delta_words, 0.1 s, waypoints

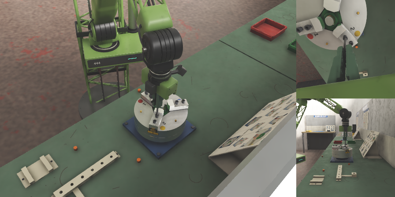R 46 647 591, 0 100 0, 68 1 -73, 5. Base. Camera 838, 2 72 70, 100 -2 0

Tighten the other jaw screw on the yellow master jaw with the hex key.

R away 2 cw 20 close 5 B500500500
